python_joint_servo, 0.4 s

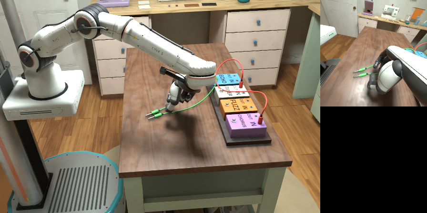R joints 30 55 58 -107 -127 122, 562 -192 915, -41 9 -91, 19 98 1, 11, tips 25 43 154, 25 90 157, 9 62 105, -14 57 94, -31 56 85. Torso joints 495. Camera 492 -1195 1605, 3 82 -57, 100 -6 -3
arm.servo_j([0.517, 0.966, 1.004, -1.859, -2.212, 2.125])
arm.gripper.move(0.011)
arm.move_thumb(0.025, 0.043, 0.154)
arm.move_index(0.025, 0.090, 0.157)
arm.move_middle(0.009, 0.062, 0.105)
arm.move_ring(-0.014, 0.057, 0.094)
arm.move_little(-0.031, 0.056, 0.085)
torso.move(0.495)

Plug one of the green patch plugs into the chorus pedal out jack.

arm.servo_j([0.499, 0.990, 0.981, -1.875, -2.239, 2.116])
arm.gripper.move(0.012)
arm.move_thumb(0.024, 0.043, 0.155)
arm.move_middle(0.009, 0.062, 0.106)
arm.move_ring(-0.014, 0.057, 0.093)
arm.move_little(-0.030, 0.056, 0.084)
